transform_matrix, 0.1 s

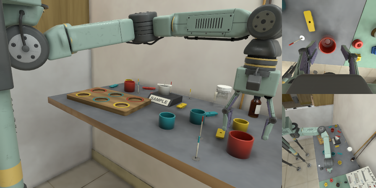R 478 -525 74, 0 0 -100, -1 -100 0, 74. Base. Camera -43 -545 273, 81 52 -27, 55 -83 6
matrix: 1.000 -0.011 0.001 0.478 -0.011 -1.000 0.003 -0.525 0.001 -0.003 -1.000 0.074; gripper: 0.074
base: 0.000 0.000 0.000

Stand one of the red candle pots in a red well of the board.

matrix: 1.000 -0.025 0.000 0.479 -0.025 -1.000 0.003 -0.520 0.000 -0.003 -1.000 0.056
